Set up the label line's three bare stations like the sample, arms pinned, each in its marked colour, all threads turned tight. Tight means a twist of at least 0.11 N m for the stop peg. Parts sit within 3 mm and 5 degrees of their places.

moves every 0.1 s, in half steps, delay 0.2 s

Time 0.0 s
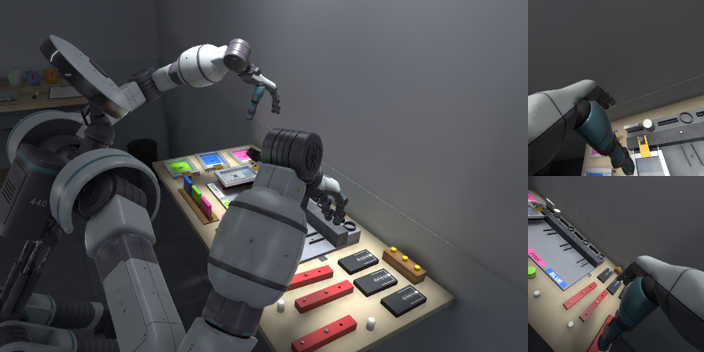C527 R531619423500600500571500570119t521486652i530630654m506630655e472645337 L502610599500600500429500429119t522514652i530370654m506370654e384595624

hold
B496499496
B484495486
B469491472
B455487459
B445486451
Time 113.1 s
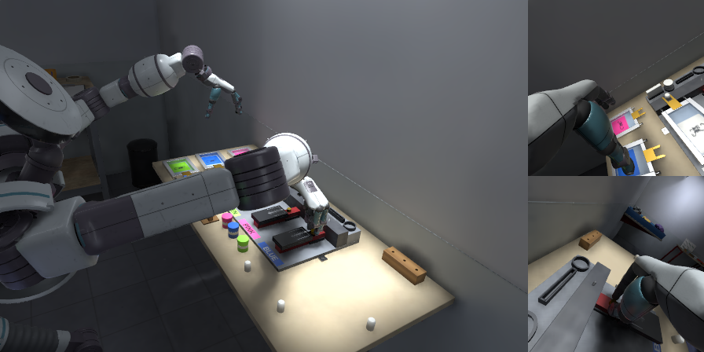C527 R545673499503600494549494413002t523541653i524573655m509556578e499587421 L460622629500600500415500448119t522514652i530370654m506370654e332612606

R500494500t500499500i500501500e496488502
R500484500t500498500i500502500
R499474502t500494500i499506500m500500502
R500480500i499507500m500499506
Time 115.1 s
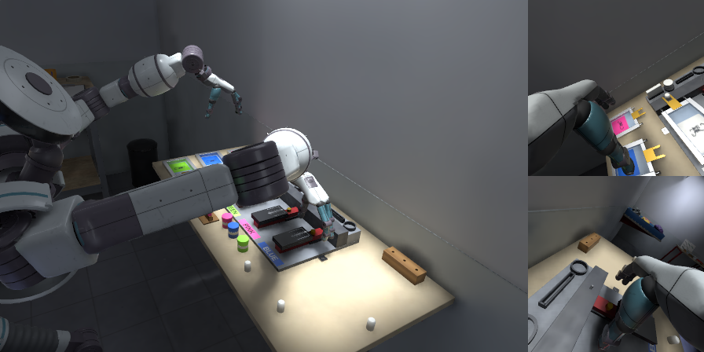C527 R545669499503600494549494413119t521487652i534630653m509629655e498585421 L460622629500600500415500448119t522514652i530370654m506370654e332612606

R453478469502478501500t500513501i500488501m500489500
R428480453502470501500t500511500i500490500m500489500e501462416
R410488439502466504500t500511500i500490500m500490500e500464404
R406494436502464504500t500511500i500490500m500490500e497468402
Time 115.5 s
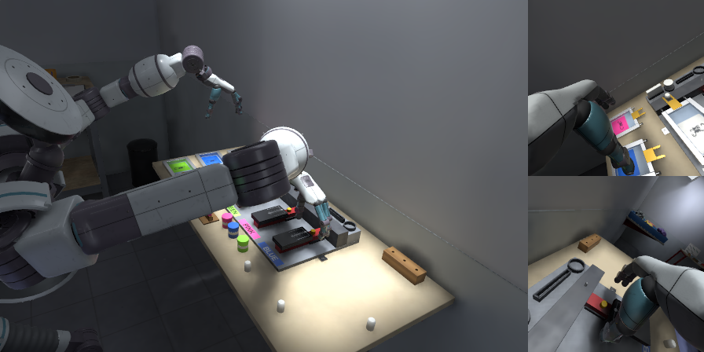C527 R541667496504600495556494417101t522498653i534618655m509621654e499582415 L460622629500600500415500448119t522514652i530370654m506370654e332612606

R404502434501462506500t500511500i500489500m500490500e496480404
R403506436501462506500t500511500i500489500m500489500e494486405
R403506436501462506500t500511500i500489500m500489500e492492408
R406506436502462504500t500509500i500490500m500489500e489494412
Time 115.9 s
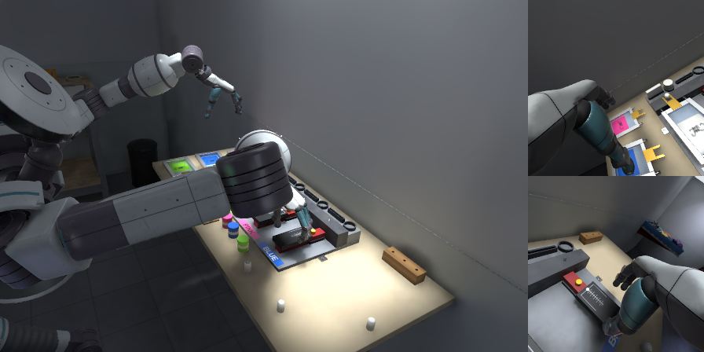C527 R522665484503600497575496434074t522512653i534605655m509608654e498575396 L460622629500600500415500448119t522514652i530370654m506370654e332611606

R406510436501462506500t500509500i500489500m500489500e489500416
R409514438501464506500t500508500i500489500m500489500e491512420
R422522448499468504500t500509500i500495500m500489500e501540426
R443526462500476503500t500502500i500496500m500495500e505548444
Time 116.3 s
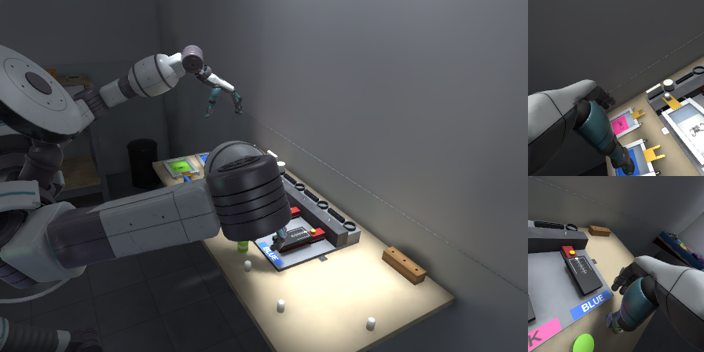C527 R503666471502600499590498456048t521524653i534591655m509594654e496574378 L460622629500600500415500448119t522514652i530370654m506370654e332611606

R469524479500486503500t500503500m500496500
R489514492500494503500t500499500i500499500m500499500
Rt500504499i500498499m500497499
Rt500502500i500499500m500499500
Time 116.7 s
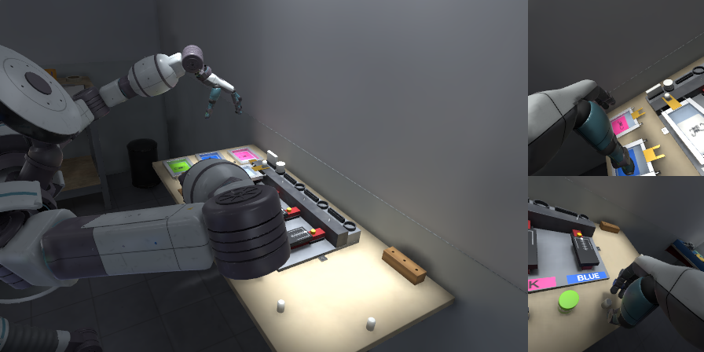C527 R491670463501600500596499472033t521530653i534584655m509584654e496581367 L460622629500600500415500448119t522514652i530370654m506370654e332611606

hold
Rt500504500i500498500m500498500
R500500500t500499500i500499500m500500501
Rt499500500i500501500m500501500
Rt500499500i500501500
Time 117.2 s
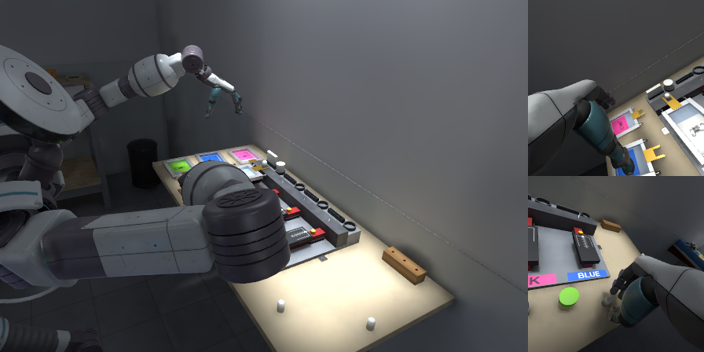C527 R490671463500600500597500474028t522534653i534582655m509582654e496581366 L460622629500600500415500448119t522514652i530370654m506370654e332611606

R502502501
R509512502
R519526502
R519534502500498500500
R510534503
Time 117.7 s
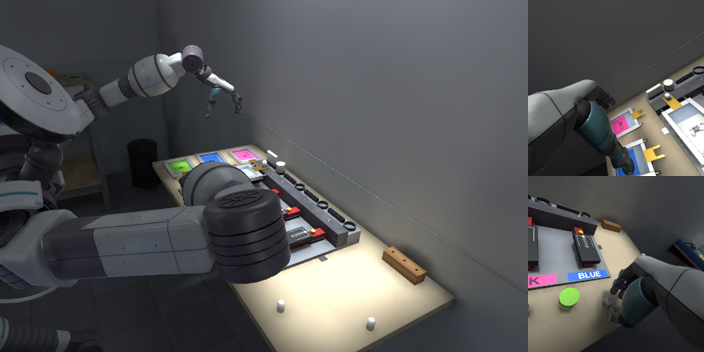C527 R491673463500600500597500474028t521534653i534582654m509583654e497582366 L460622629500600500415500448119t522514652i530370654m506370654e332611606

R502532501
R500528500
R498520499e502504507
Re500496503
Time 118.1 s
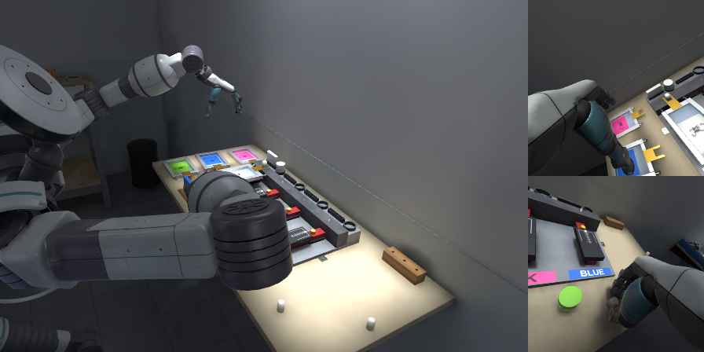C527 R493679463500600500597500475028t521534653i534582654m509583654e498586367 L460622629500600500415500448119t522514652i530370654m506370654e332611606

hold
hold
hold
Rt500503500i500497500m500497500
Rt500504500i500496500m500495500
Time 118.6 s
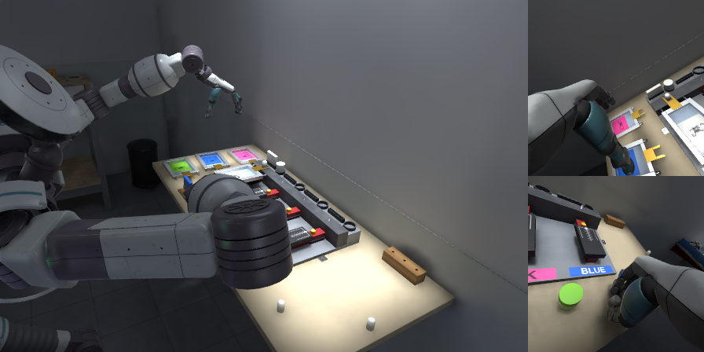C527 R493681463500600500597500475028t521534653i534582654m509583654e498586368 L460622629500600500415500448119t522514652i530370654m506370654e332611606

Rt500504500i500496500
Rt500504500i500495500m500495500
Rt500503500i500496500m500495500
Rt500503500i500495500m500495500
Rt500503500i500495500m500495500
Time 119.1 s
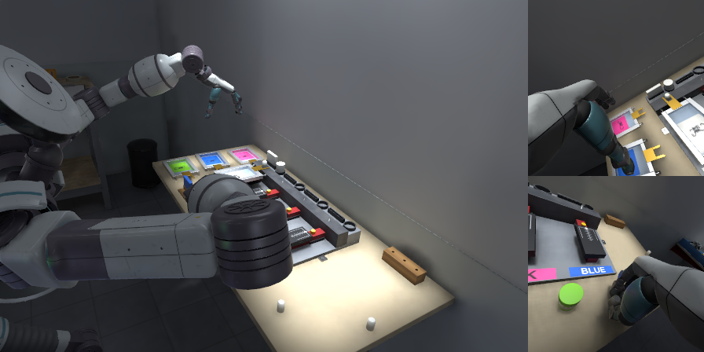C527 R493681463500600500597500475019t522538653i534577655m509577654e498586368 L460622629500600500415500448119t522514652i530370654m506370654e332611606

Rt500499500i500500499m500495500
Ri500501500m500495500
Rt500504499i500497499m500500499
Rt500510498i499495499m500499498
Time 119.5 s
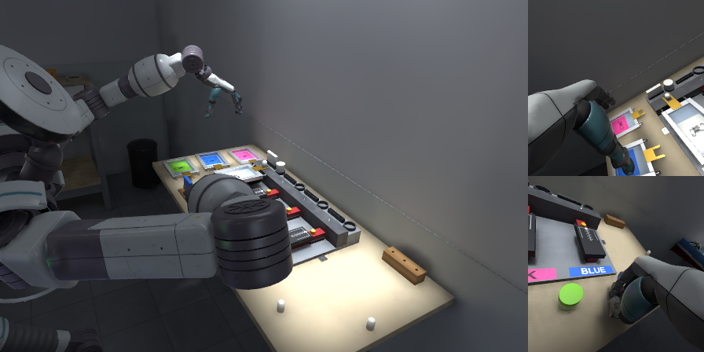C527 R493681463500600500597500475013t521539653i534573655m509571655e498586368 L460622629500600500415500448119t522514652i530370654m506370654e332611606

Rt500509498m500499499
R502488501t501508498i499496499m500497499
R503468502500496500500t501508498i499495499
R514446508500488500500
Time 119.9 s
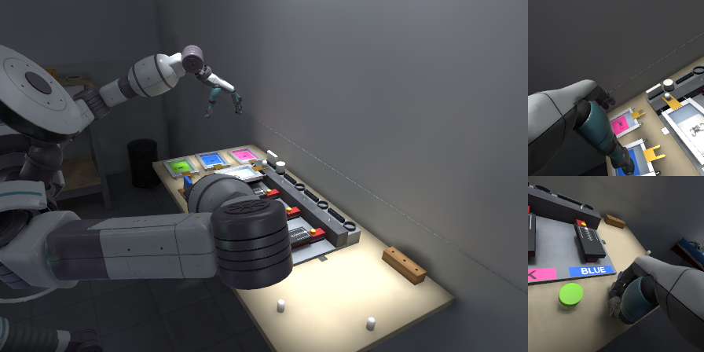C527 R493681463500600500597500475011t521541653i534573654m509571654e498586368 L460622629500600500415500448119t522514652i530370654m506370654e332611606

R531430521500480500500m499496498
R555426537500474500500e491498473
R575438550500472500500
R589456558500470500500t501510497i499494498
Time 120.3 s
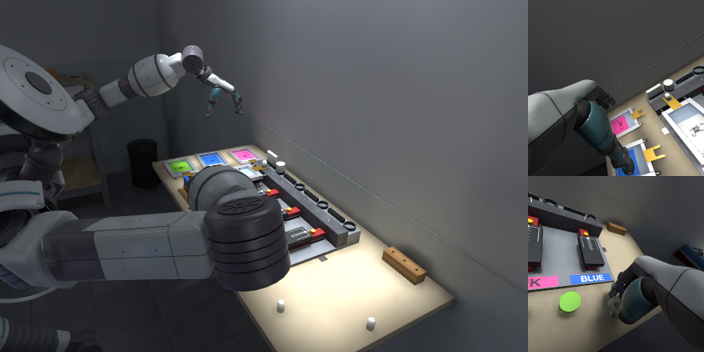C527 R496672465500600500598500482011t521541653i534573655m509571654e496583364 L460622629500600500415500448119t522514652i530370654m506370654e332611606

R596466563500470500500t502511497i499493498m500496498e502498507
R596470563501470498500e503498515
R596474563501470498500e505500519
R597480564503470500500e508504526
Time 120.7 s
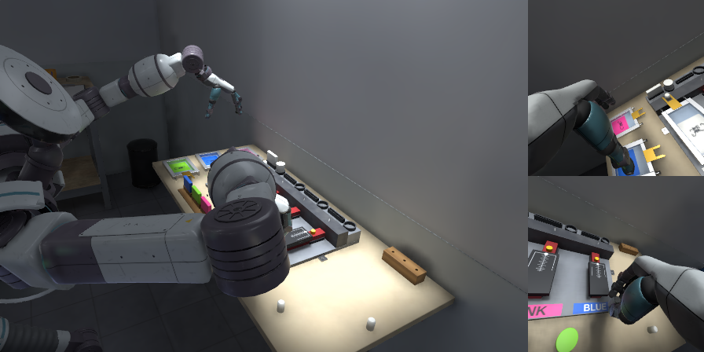C527 R510662475499600499600501500010t521541653i534573655m508571654e496584363 L460622629500600500415500448119t522514652i530370654m506370654e332611606

R599484565503470500500e510506530
R599486565504470498500e512512534
R597488567502470497500e513512543
R597496564502470497500e514516548
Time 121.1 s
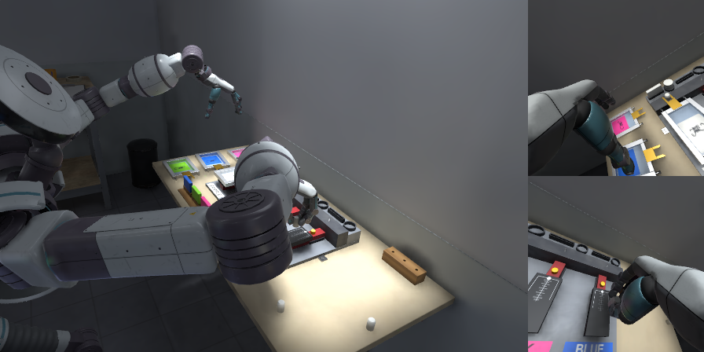C527 R529657487499600498598502521010t521541653i534573655m509571654e498583369 L460622629500600500415500448119t522514652i530370654m506370654e332611606

R593502563503472500500e512516550
R577516551503476500500
R552524534504484498500
R525528517502490497500
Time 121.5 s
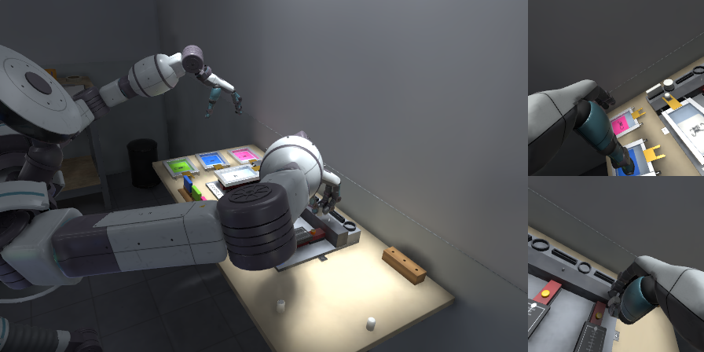C527 R551655502499600498590502543010t521541653i534572655m509571654e501586379 L460622629500600500415500448119t522514652i530370654m506370654e332611606

R509516504
R502506501
hold
hold
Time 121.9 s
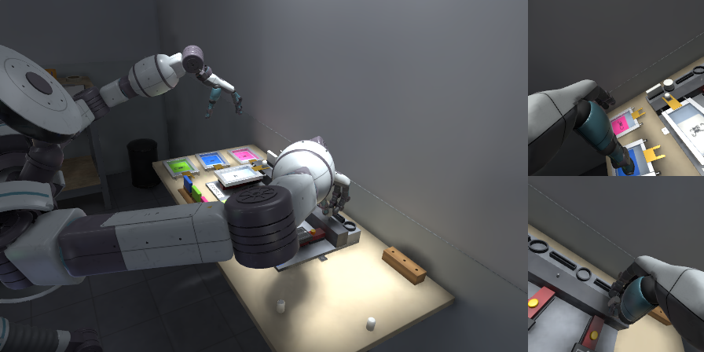C527 R558659507500600499586501551010t521541653i534572655m509571654e502590383 L460622629500600500415500448119t522514652i530370654m506370654e332611606

hold
hold
hold
hold
R501504498504500501500
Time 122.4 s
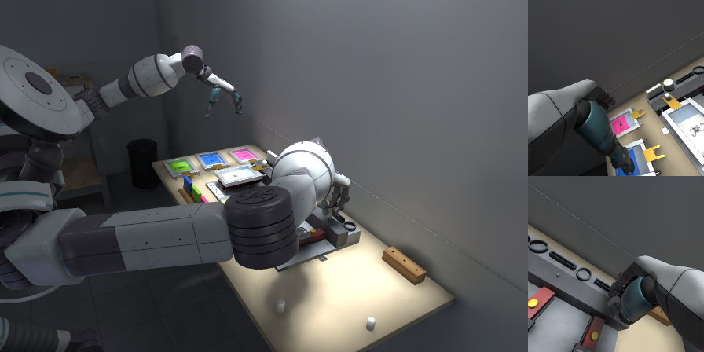C527 R558660507500600500586500550010t521541653i534572655m509571654e502590383 L460622629500600500415500448119t522514652i530370654m506370654e332611606

R504508498509500502500
R506512495510500503500
R505512496
R502514497504502501500
R500512500i498492497m500497499
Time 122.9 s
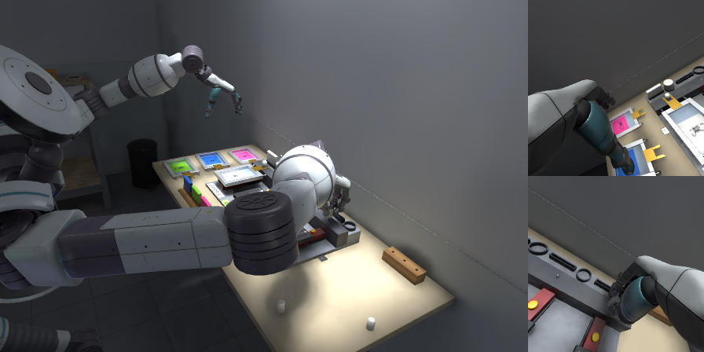C527 R559661507499600504586498550010t521541653i534572655m509571654e502592381 L460622629500600500415500448119t522514652i530370654m506370654e332611606

R500512500502500501500
R500510500
R500508500
hold
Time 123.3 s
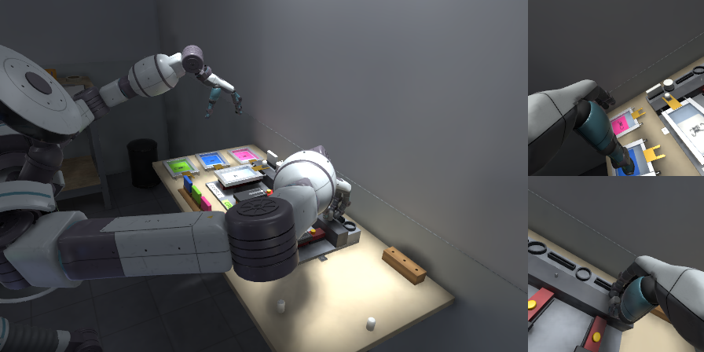C527 R559663507499600506587498550010t521541653i534572655m509571654e502594380 L460622629500600500415500448119t522514652i530370654m506370654e332611606

hold
R500500503493500500500t501508498i499494498m500498499
R502498504486500499500t500503500i500498500m500499500
Rt500499500i500501500m500501500e499482524
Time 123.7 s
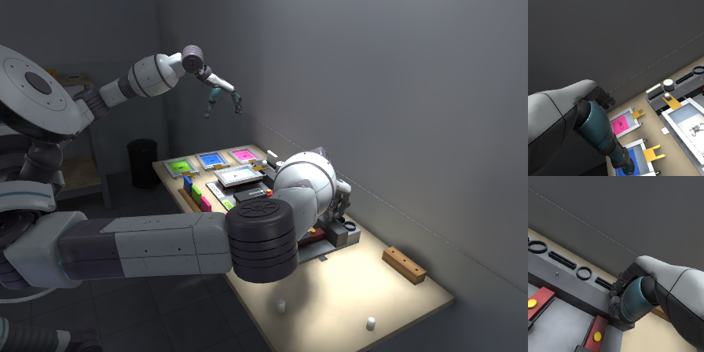C527 R559664506499600506587498550010t521541653i534572655m509570654e503594380 L460622629500600500415500448119t522514652i530370654m506370654e332611606

R500498503
R500498500498500499500m500501500
R502500501t500500499i500501500m500502500
R516500509t500498500i500503500m500504500
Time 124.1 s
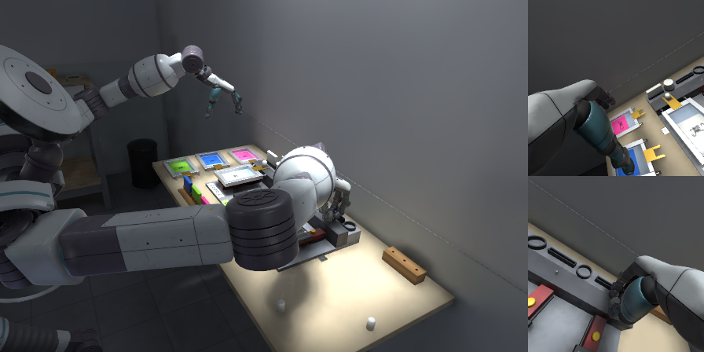C527 R559664507499600500587501550013t521539653i534573655m509571654e502592384 L460622629500600500415500448119t522514652i530370654m506370654e332611606

R527500521t500495500i500507500m500507500
R518500529t501497500i500506500m500506501
R497502533
R470502530t503510498m500502500
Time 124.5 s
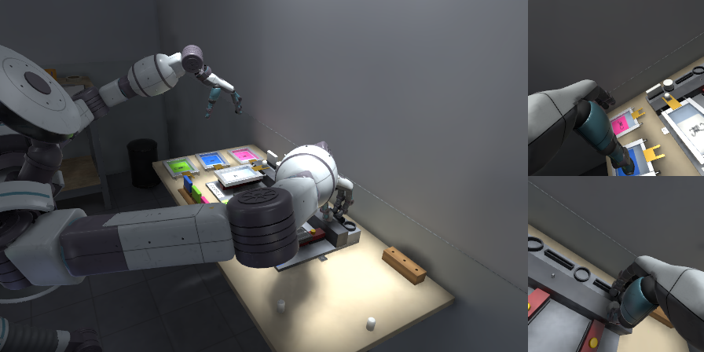C527 R562663509499600499587501550031t519526654i534579655m509577654e503592386 L460622629500600500415500448119t522514652i530370654m506370654e332611606

R455502516t503512498e497488500
R457500484t501506499e495486471
R473498457t500502501e496492456
R502498438e495502444
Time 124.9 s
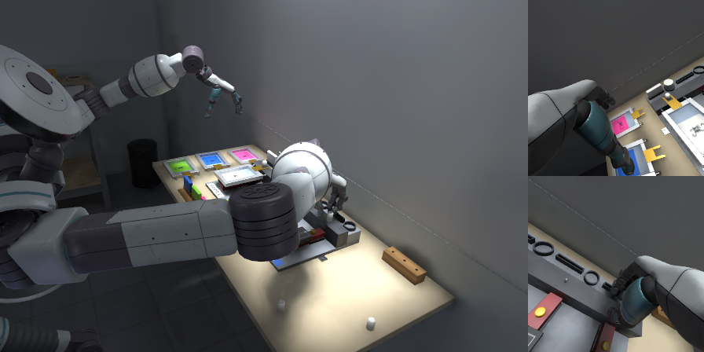C527 R556664513499600499587501550025t522535652i534581655m509580654e503592390 L460622629500600500415500448119t522514652i530370654m506370654e332611606

R528502433e496506449
R548506444m498488497e498510466
R555504467i498496499m499490497e500508487
R548506504i497491498m500498499e505508524
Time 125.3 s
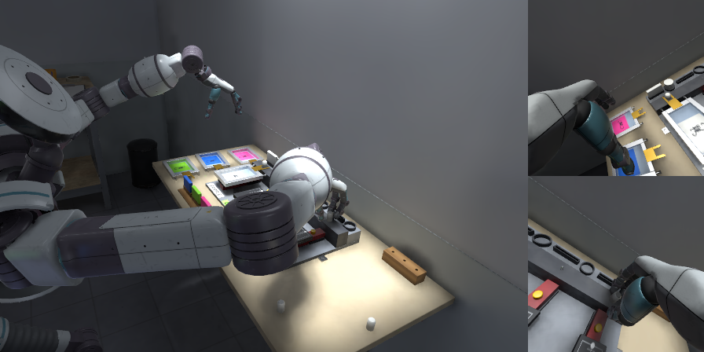C527 R557663504500600500586500551029t522536654i536587656m509583655e502591380 L460622629500600500415500448119t522514652i530370654m506370654e332612606

R528500542i499497500m500501501e507502553
R497502566i501500500e505498559
R473500568i501501500e503494555
R450498550m500501500
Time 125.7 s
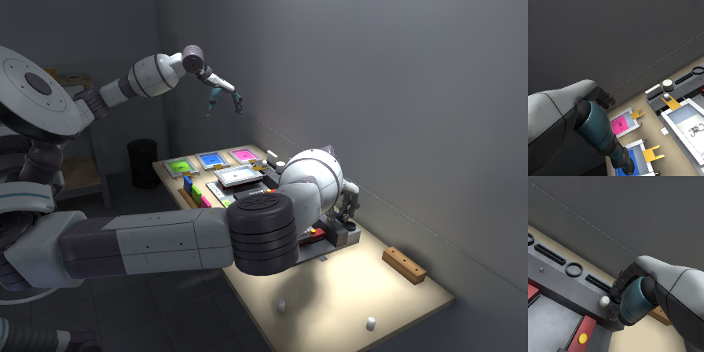C527 R565664505499600499587501550023t521535654i533579655m509579654e503593383 L461622628500600500415500448119t522514652i530370654m506370654e333612606

R439498531t514505500
R450500500t517511499
R472502464t504504499
R503502437t499500500e493496440
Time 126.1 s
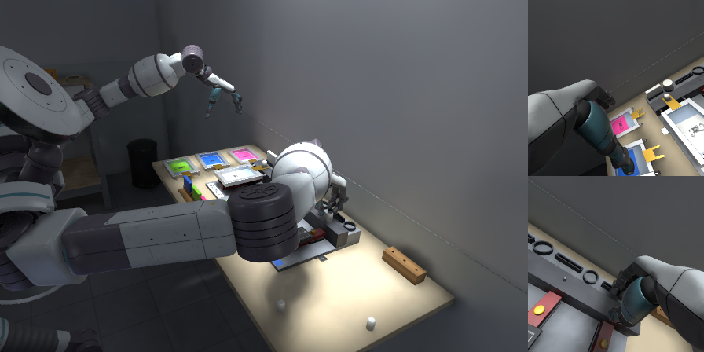C527 R557664512499600499586501550027t519533654i534580654m509580655e503591389 L460622628500600500415500448119t522514652i530370654m506370654e333612606

R529500429m500498499
R550504440m499490497
R554504468m500490497
R546506505i497491498m500498499
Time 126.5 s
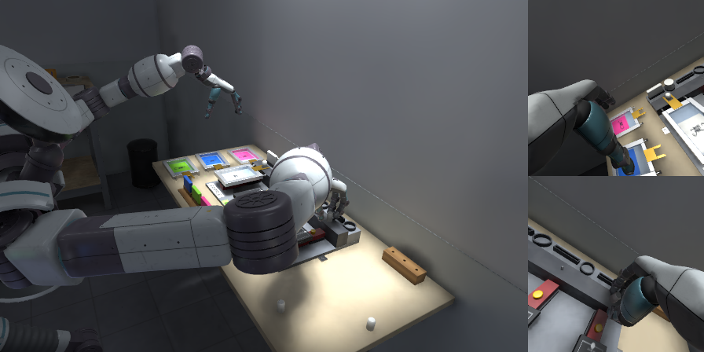C527 R557663504500600500586500551028t522536653i536587656m509583655e502591381 L460622629500600500415500448119t522514652i530370654m506370654e332611606

R528500542t499500500i499497499m500501500
R499500564i499500500m500502501e506496562
R473500565i500501501e502488554
R450500550t505502500e498486529
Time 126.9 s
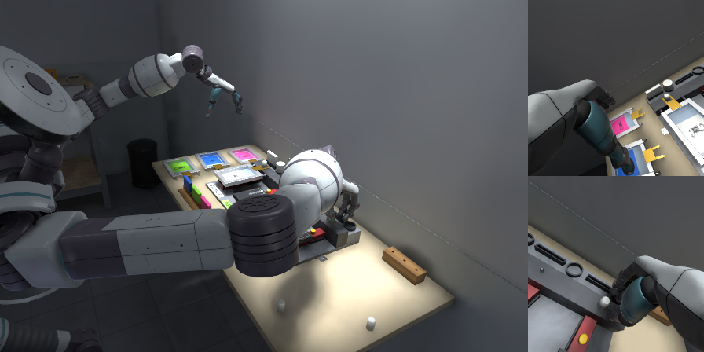C527 R565664503499600500587501550023t522536653i533579654m509579654e503593383 L461622628500600500415500448119t522514652i530370654m506370654e333611606

R439500531t514505501e498490509
R450500500t518510500e496488482
R472500464t505504500
R503500437t499500500
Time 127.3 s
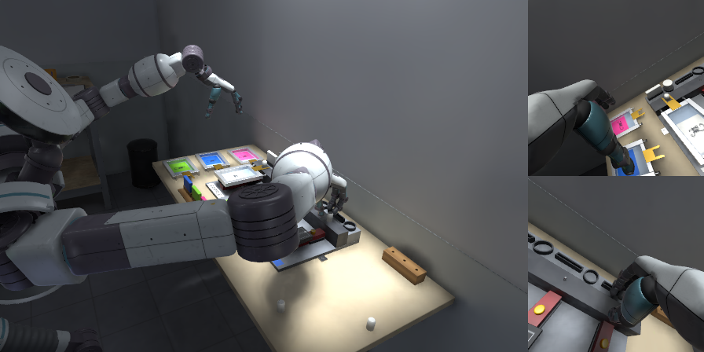C527 R556664513499600499586501550025t521535653i533580655m509580655e503591389 L460622629500600500415500448119t522514652i530370654m506370654e333611606

R528500431
R550504440m498490497
R555504467i499497499m498489497e500506493
R548506504i498491498m500497499e503502522
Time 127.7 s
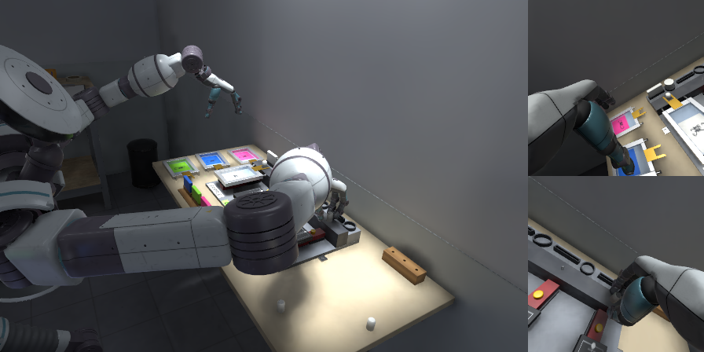C527 R557663504500600500586500551029t522536653i536587656m510584656e502591381 L460622629500600500415500448119t522514652i530370654m506370654e332611606

R528500542i500497499m500501500e505498549
R497500566i500499500
R473500568i500501500
R451500551
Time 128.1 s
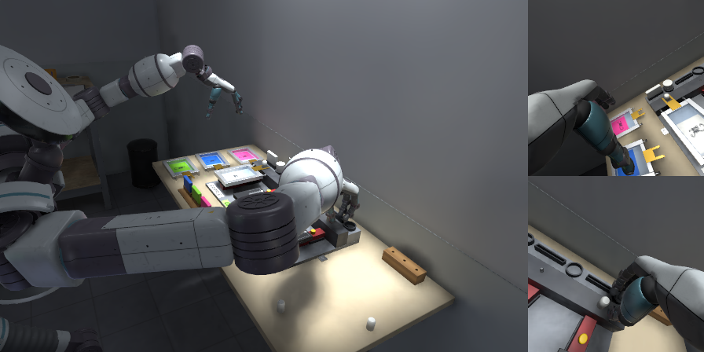C527 R565664503499600500587501550023t522536653i534579654m509579654e503592383 L461622628500600500415500448119t522514652i530370654m506370654e333611606

R441500535t514505500e497488510
R457500520t517511500
Rt504504499
Rt499500500
